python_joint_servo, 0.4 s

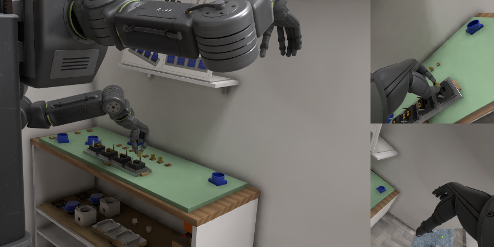R joints -61 82 87 125 85 -81 26, 400 -405 455, 0 0 -100, 100 0 0, 81, tips 13 -10 103, 18 89 104, 3 90 105, -11 90 102, -24 88 86. L joints -1 13 -42 115 -17 -79 45, 396 48 93, 2 0 -100, -100 -1 -2, 3, tips 13 -28 104, 13 -50 104, 5 -37 58, -8 -34 51, -18 -34 46. Torso joints 919. Base. Camera -501 -945 550, 72 64 -26, 68 -73 6
right.servo_j([-1.063, 1.423, 1.526, 2.173, 1.485, -1.411, 0.462])
right.gripper.move(0.081)
right.move_thumb(0.013, -0.010, 0.103)
right.move_index(0.018, 0.089, 0.104)
right.move_middle(0.003, 0.090, 0.105)
right.move_ring(-0.011, 0.090, 0.102)
right.move_little(-0.024, 0.088, 0.086)
left.servo_j([-0.012, 0.227, -0.725, 2.015, -0.301, -1.372, 0.779])
left.gripper.move(0.003)
left.move_thumb(0.013, -0.028, 0.104)
left.move_index(0.013, -0.050, 0.104)
left.move_middle(0.005, -0.037, 0.058)
left.move_ring(-0.008, -0.034, 0.051)
left.move_little(-0.018, -0.034, 0.046)
torso.move(0.919)
base.move(0.000, 0.000, 0.000)

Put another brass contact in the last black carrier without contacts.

right.servo_j([-1.063, 1.423, 1.526, 2.175, 1.484, -1.410, 0.463])
left.servo_j([-0.031, 0.222, -0.720, 1.983, -0.315, -1.331, 0.784])
left.gripper.move(0.000)
left.move_thumb(0.013, -0.031, 0.103)
left.move_index(0.013, -0.048, 0.104)
left.move_ring(-0.008, -0.034, 0.052)
left.move_little(-0.017, -0.033, 0.047)
